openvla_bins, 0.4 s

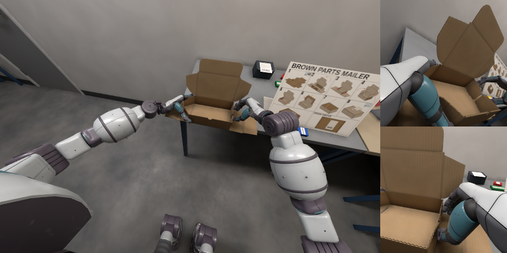R 248 -72 690, -42 22 88, 31 -88 37, 48, tips 18 27 152, 27 94 154, 6 96 154. L 26 -99 742, 90 42 13, -31 81 -50, 119, tips 21 27 144, 32 -143 145, 7 -139 152. Base. Camera 1381, 0 -54 -84

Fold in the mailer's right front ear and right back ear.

120 131 126 128 128 128 106 128 130 128 128 127 128 128 126 129 128 128 128 128 128 128 255 128 128 128 128 128 128 128 128 128 128 128 128
